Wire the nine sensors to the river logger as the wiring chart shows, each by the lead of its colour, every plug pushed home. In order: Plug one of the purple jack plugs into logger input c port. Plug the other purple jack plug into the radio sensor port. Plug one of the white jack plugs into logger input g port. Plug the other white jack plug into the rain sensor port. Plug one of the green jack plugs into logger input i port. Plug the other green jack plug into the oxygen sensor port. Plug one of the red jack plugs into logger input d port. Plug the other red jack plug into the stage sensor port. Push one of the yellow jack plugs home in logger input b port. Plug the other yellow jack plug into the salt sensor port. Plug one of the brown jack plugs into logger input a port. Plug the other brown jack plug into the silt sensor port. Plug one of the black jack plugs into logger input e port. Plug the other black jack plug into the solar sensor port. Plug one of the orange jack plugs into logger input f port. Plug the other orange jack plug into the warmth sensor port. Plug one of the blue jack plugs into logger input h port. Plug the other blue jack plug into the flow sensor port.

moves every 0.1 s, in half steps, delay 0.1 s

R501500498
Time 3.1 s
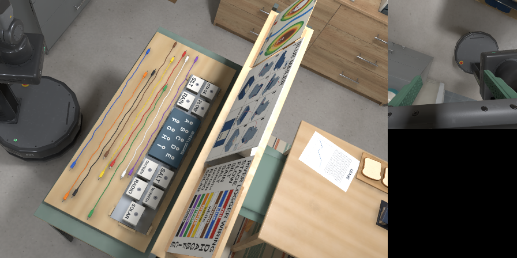C564 R384829593500600500503500400110e345750512

B503498496
B511494484
B521489469
B531483455
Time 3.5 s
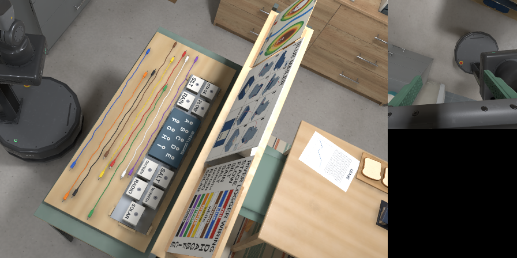C564 R389829590500600500499500400110e347750510

B539479444
B543475436
B546473432
B546473431
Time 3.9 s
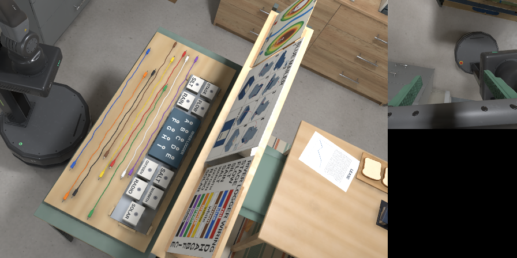C564 R419829568500600500481500402110e361750499

B543475435
B538478442
B532482453
B523487466
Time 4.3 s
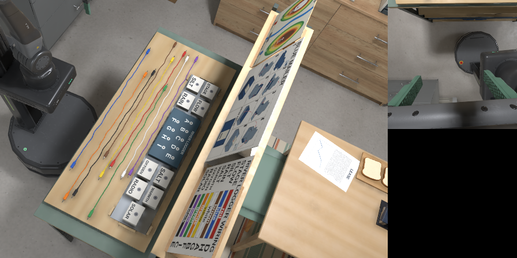C564 R445829540500600500463500407110e376750482

B513493481
hold
hold
hold
